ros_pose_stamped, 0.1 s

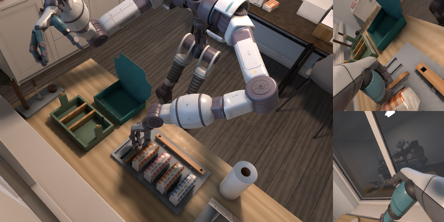R 820 -57 589, 9 82 -56, 99 -2 13, 119, tips 21 -14 152, 30 130 154, 6 130 155. L 685 217 69, 32 35 -88, -2 93 36, 18, tips 21 -39 153, 34 -77 155, 9 -78 154. Camera 1156 614 1230, -51 -31 -81, -64 76 11
right_pose: {position: {x: 0.8201, y: -0.0567, z: 0.5887}, orientation: {x: -0.611, y: -0.638, z: -0.373, w: 0.284}}
right_gripper: {position: 0.1190}
right_thumb: {thumb_x: 0.0213, thumb_y: -0.0136, thumb_z: 0.1519}
right_index: {index_x: 0.0299, index_y: 0.1296, index_z: 0.1536}
right_middle: {middle_x: 0.0058, middle_y: 0.1303, middle_z: 0.1545}
left_pose: {position: {x: 0.6850, y: 0.2166, z: 0.0695}, orientation: {x: 0.019, y: 0.970, z: 0.182, w: 0.160}}
left_gripper: {position: 0.0182}
left_thumb: {thumb_x: 0.0213, thumb_y: -0.0388, thumb_z: 0.1531}
left_index: {index_x: 0.0337, index_y: -0.0773, index_z: 0.1550}
left_middle: {middle_x: 0.0087, middle_y: -0.0776, middle_z: 0.1543}

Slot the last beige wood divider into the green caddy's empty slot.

right_pose: {position: {x: 0.8193, y: -0.0562, z: 0.5893}, orientation: {x: -0.610, y: -0.638, z: -0.374, w: 0.284}}
right_thumb: {thumb_x: 0.0212, thumb_y: -0.0135, thumb_z: 0.1519}
left_pose: {position: {x: 0.6846, y: 0.2134, z: 0.0624}, orientation: {x: 0.018, y: 0.971, z: 0.178, w: 0.161}}
left_gripper: {position: 0.0183}
left_thumb: {thumb_x: 0.0212, thumb_y: -0.0391, thumb_z: 0.1532}
left_index: {index_x: 0.0336, index_y: -0.0765, index_z: 0.1545}
left_middle: {middle_x: 0.0092, middle_y: -0.0775, middle_z: 0.1543}
